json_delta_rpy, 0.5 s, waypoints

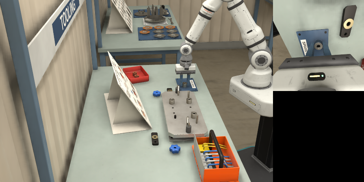R 390 -226 30, 0 0 -100, 93 -36 0, 27. Camera 1286 1265 905, -32 -82 -47, -92 38 -3

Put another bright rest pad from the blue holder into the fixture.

{"arm": {"position": {"x": 38.6, "y": 53.2, "z": 82.4}, "grip": 0.00}}
